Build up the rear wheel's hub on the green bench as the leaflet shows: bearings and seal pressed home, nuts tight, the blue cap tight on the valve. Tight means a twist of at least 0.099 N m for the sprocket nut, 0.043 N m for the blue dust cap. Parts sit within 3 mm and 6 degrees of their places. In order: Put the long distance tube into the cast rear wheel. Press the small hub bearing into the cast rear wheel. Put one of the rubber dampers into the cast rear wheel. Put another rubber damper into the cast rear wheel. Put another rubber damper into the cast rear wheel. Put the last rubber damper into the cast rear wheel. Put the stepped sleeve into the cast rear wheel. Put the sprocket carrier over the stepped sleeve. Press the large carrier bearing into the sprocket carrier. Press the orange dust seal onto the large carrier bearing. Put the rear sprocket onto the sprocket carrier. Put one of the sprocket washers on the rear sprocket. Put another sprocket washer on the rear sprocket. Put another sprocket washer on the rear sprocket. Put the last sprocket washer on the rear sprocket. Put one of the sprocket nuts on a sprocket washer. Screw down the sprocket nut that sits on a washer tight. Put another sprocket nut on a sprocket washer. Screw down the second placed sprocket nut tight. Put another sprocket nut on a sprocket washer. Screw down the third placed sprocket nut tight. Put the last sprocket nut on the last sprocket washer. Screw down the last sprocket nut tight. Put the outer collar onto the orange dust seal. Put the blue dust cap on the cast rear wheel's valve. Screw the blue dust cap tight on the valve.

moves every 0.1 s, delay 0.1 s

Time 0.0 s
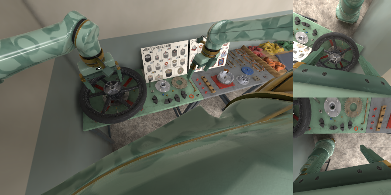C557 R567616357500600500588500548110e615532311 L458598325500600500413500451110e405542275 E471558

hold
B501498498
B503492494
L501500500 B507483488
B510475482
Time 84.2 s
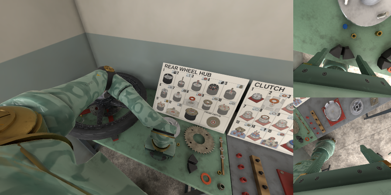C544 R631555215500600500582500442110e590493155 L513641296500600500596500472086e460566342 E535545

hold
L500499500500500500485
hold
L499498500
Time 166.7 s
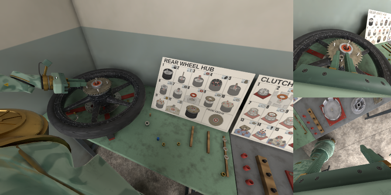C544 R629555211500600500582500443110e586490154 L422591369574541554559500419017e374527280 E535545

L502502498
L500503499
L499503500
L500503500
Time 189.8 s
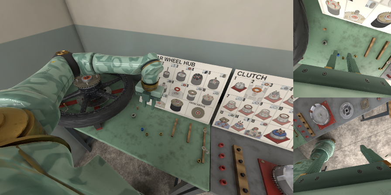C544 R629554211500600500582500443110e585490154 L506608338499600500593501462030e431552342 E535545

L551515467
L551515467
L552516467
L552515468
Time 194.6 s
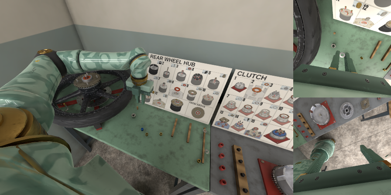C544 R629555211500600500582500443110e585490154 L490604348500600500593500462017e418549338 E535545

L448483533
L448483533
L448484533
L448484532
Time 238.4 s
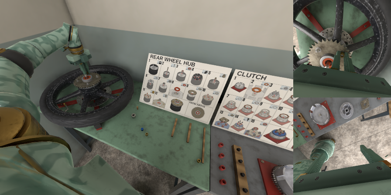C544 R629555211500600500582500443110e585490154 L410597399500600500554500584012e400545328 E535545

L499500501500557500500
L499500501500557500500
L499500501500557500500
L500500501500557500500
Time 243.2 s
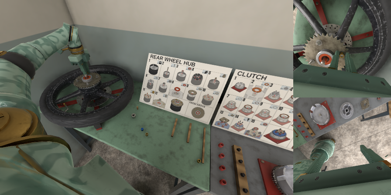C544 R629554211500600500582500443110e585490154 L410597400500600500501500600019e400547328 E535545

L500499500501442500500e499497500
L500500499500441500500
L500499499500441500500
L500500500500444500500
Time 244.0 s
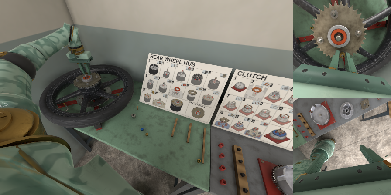C544 R629554211500600500582500443110e585490154 L410597400500600500400500496017e400547328 E535545

L500499499500500500500
hold
hold
L500499499500524500500
L500500500499548500500
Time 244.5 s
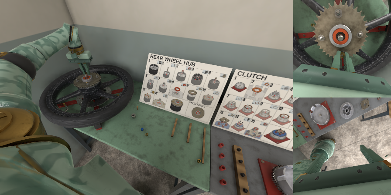C544 R629554211500600500582500443110e585490154 L410597399500600500400500492012e400547328 E535545

L500500500499556500500
L500500500500557500500
L499500500500557500500
L499500500499557500500
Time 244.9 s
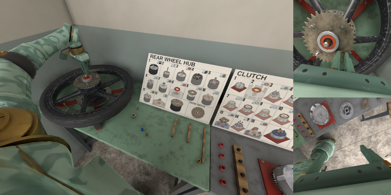C544 R629554211500600500582500443110e585490154 L410597400500600500425500566012e400547328 E535545

L499500500499556500500
L499500500500556500500
L499500500500557500500
L499500501500557500500
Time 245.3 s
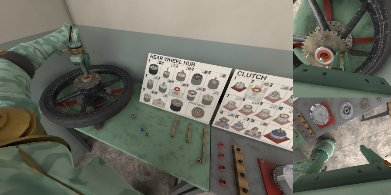C544 R629554211500600500582500443110e585490154 L410597399500600500502500600012e400546328 E535545

L499500501500557500500
L499500501500556500500
L499500501500557500500
L499500502500557500500
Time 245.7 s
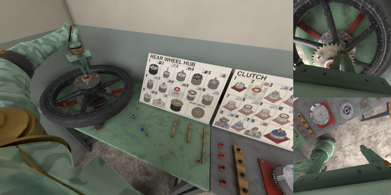C544 R629554211500600500582500443110e585490154 L410597399500600500578500563012e400546328 E535545

L499500502500557500500
L499500502500557500500
L500500502500557500500
L500500502500557500500
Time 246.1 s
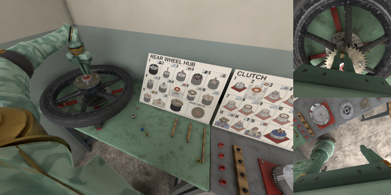C544 R629554211500600500582500443110e585490154 L410597399500600500598500480012e400546328 E535545

L500500502500557500500
L500500502500557500500
L501500501500557500500
L501500501500557500500
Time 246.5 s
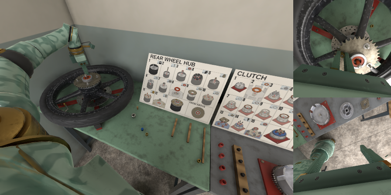C544 R629554211500600500582500443110e585490154 L409597399500600500548500412012e400545328 E535545

L501500501499558500500
L501500501499553500500
L501500501500532500500
L501500500500511500500
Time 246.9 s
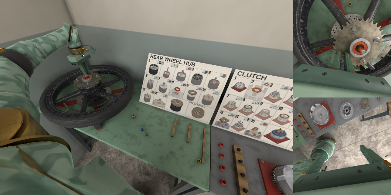C544 R629554211500600500582500443110e585490154 L409597400500600500466500406012e400545328 E535545

hold
hold
L501500500500500500510
L501500500500500500507
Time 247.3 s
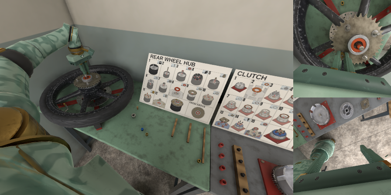C544 R629554211500600500582500443110e585490154 L409597399500600500457500410012e400545328 E535545

hold
L500499500
L500499500500495500500
L500499500500475500500e500496499
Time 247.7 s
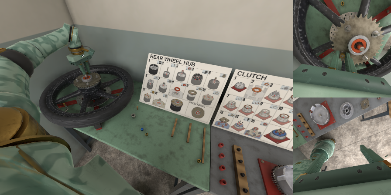C544 R629554211500600500582500443110e585490154 L410597400500600500457500410019e400545328 E535545

L499500499501453500500
L499499499501443500500
L500500500500442500500
L500500500501442500500
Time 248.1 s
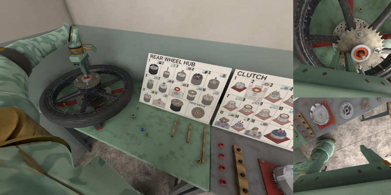C544 R629554211500600500582500443110e585490154 L410597399500600500515500401019e400544328 E535545

L500500500501442500500
L500499499501441500500
L500499500500441500500
L500500500500442500500
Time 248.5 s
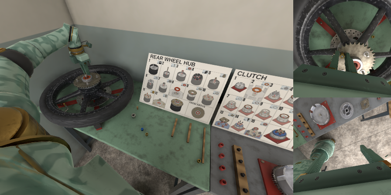C544 R629554211500600500582500443110e585490154 L410597400500600500587500450019e400545328 E535545

L500500500501441500500
L499499499501441500500
L499499499501441500500
L500500500500442500500
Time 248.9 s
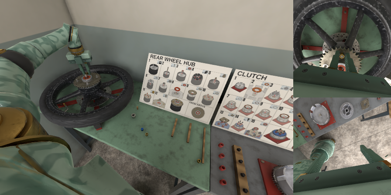C544 R629554211500600500582500443110e585490154 L410597400500600500593500537019e400546328 E535545

L501500500500442500500
L500500500500441500500
L499499499500442500500
L500499499500441500500
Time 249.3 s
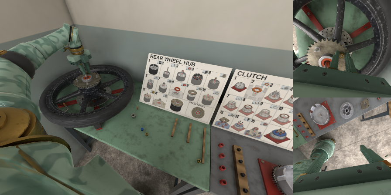C544 R629554211500600500582500443110e585490154 L410597400500600500530500595019e400546328 E535545

L500500500501442501500
L500500500500441501500
L500499500500441500500
L500500500501442500500
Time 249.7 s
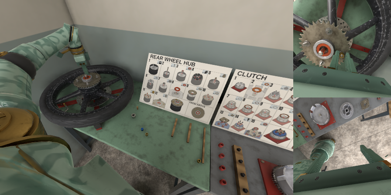C544 R629554211500600500582500443110e585490154 L410597400500600500443500582019e401547328 E535545

L500500499501443500500
L500500499501450500500e498498498
L500499500500460500488
L500499500500476500500
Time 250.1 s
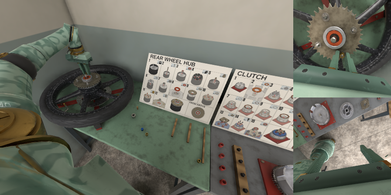C544 R629554211500600500582500443110e585490154 L410598400500600500401500513019e400548328 E535545

hold
hold
hold
hold
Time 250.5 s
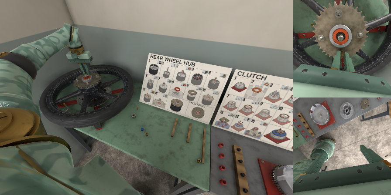C544 R629554211500600500582500443110e585490154 L410597400500600500400500492012e401548328 E535545

L500500500500524500500
L500500500500549500500
L500500500499557500500
L499500500499556500500
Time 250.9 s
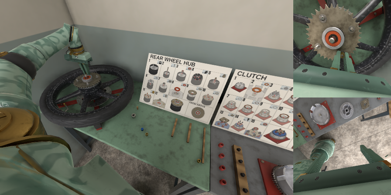C544 R629554211500600500582500443110e585490154 L410597400500600500408500539012e400547328 E535545

L499500500500557500500
L499500500500556500500
L499500500499556500500
L499500500499557500500
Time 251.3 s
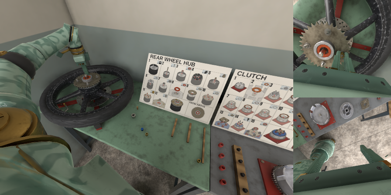C544 R629554211500600500582500443110e585490154 L410597400500600500469500595012e400547328 E535545

L499500501500557500500
L499500501500557500500
L499500501500557500500
L499500501500557500500
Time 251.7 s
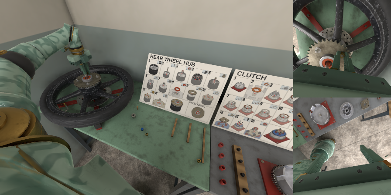C544 R629554211500600500582500443110e585490154 L410598399500600500554500584012e400546328 E535545

L499500501500557500500
L499500502499557500500
L499500502499556500500
L499500502500557500500
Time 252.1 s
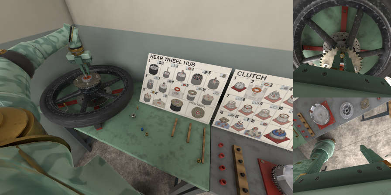C544 R629554211500600500582500443110e585490155 L410598399500600499599500513012e400546328 E535545

L500500502500557500500
L500500502500557500500
L500500502500557500500
L500500502500557499500
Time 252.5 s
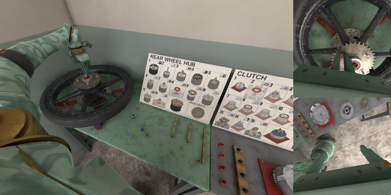C544 R629554211500600500582500443110e585490154 L410598399500600500574500433012e400545328 E535545

L500500501500557499500
L501500501500557500500
L501500501500557500500
L501500501500553500500
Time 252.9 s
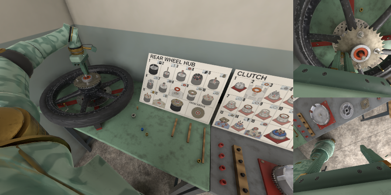C544 R629554211500600500582500443110e586490154 L410598399500600500496500400012e400545328 E535545

L501500501499532500500
L501500500499511500500
L501500500500502500500
hold
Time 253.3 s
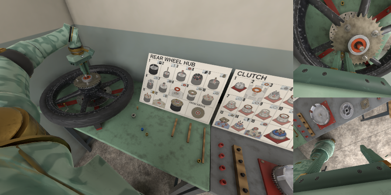C544 R629554211500600500582500443110e586490154 L410598400500600500457500410012e400545328 E535545

hold
L501500500500500500510
L501500500500500500507
L500500500
hold
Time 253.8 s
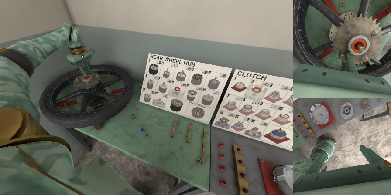C544 R629554211500600500582500443110e585490154 L410598400500600500457500410022e400545328 E535545

L499500500500495500500
L500500500500475500500e500496499
L500499500501453500500
L500499500501444500500
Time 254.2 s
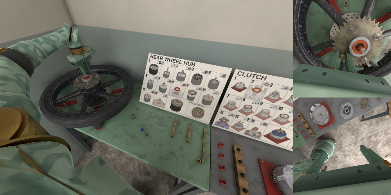C544 R629554211500600500582500443110e585490154 L410598400500600500472499404019e400544328 E535545

L499500499500441500500
L500499500501441500500
L500499500501442500500
L500500499501442500500
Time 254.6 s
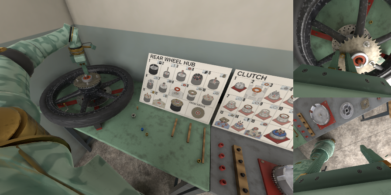C544 R629554211500600500582500443110e585490154 L410598400500600500556500417019e400545328 E535545

L500500499501441500500
L500500500500441500500
L500499500500442500500
L500499500501442500500
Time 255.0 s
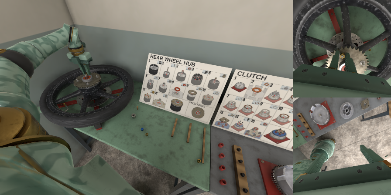C544 R629554211500600500582500443110e586490154 L410598400500600500600500493019e400545328 E535545

L499499499501442500500
L500500499500442500500
L500500500500441500500
L500500500500442500500
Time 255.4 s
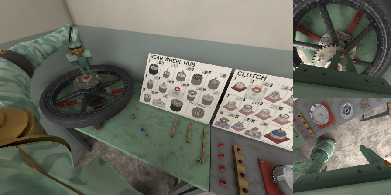C544 R629554211500600500582500443110e586490154 L410598400500600500568500573019e400546328 E535545

L500500499500442500500
L500500499500441500500
L500499500501442501500
L500499500501442501500
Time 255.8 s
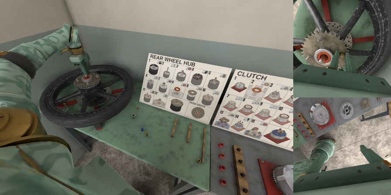C544 R629554211500600500582500443110e586490154 L410598400501600500485500599019e400547328 E535545

L500499500500442500500
L500500499500441499500
L500500500501443500500
L500500500501450500500
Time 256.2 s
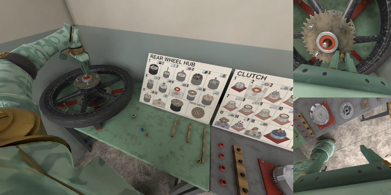C544 R629554211500600500582500443110e585490154 L410598400500600500413500550019e401548328 E535545

L500500499500460500481
L499499499500477500500e499497499
L500499500500492500500
hold
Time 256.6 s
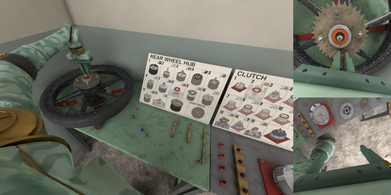C544 R629555211500600500582500443110e585490154 L410598400500600500400500493012e400548328 E535545

hold
hold
L500499500500525500500
L500499500500550500500
L500499500500557500500
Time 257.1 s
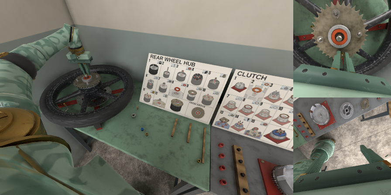C544 R629554211500600500582500443110e585490154 L410598400500600500400500507012e400548328 E535545

L500499500499558500500
L499499500499558500500
L499499500500557500500
L499499500500558500500
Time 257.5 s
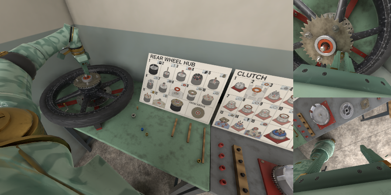C544 R629554211500600500582500443110e585490154 L410598400500600500442500582012e400547328 E535545

L499499500500558500500
L499499500500558500500
L499499501500558500500
L499499501500557500500
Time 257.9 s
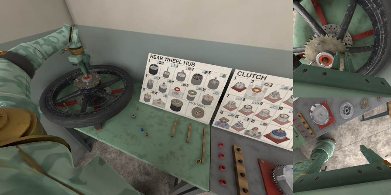C544 R629555211500600500582500443110e585490154 L410598399500600500527500596012e400546328 E535545

L499499501500557500500
L499499501500558500500
L499499501500558500500
L499500501500558501500
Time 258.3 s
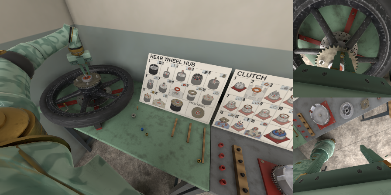C544 R629555211500600500582500443110e585490154 L410598399500600500592500540012e400546328 E535545

L499500501500558501500
L500500501500558500500
L500500501499559500500
L500500501500558501500
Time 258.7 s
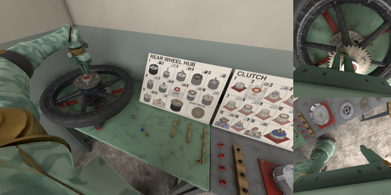C544 R629555211500600500582500443110e585490154 L410598399501600500589500454012e400546328 E535545

L500500501500558500500
L500500501499559500500
L500500501500556500500
L500500501500545500500
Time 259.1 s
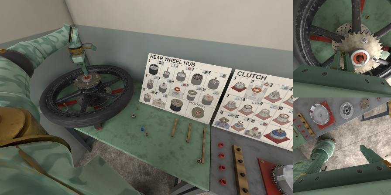C544 R629555211500600500582500443110e585490154 L410598399500600500521500402012e400545328 E535545

L500500500500532500500
L500500500500517500500
L500500500500506501500
hold
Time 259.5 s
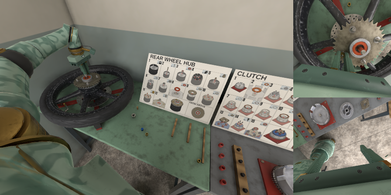C544 R629554211500600500582500443110e585490154 L410598399500600500471500404012e400545327 E535545

hold
hold
L500500500500508500500
L500500500500515500500
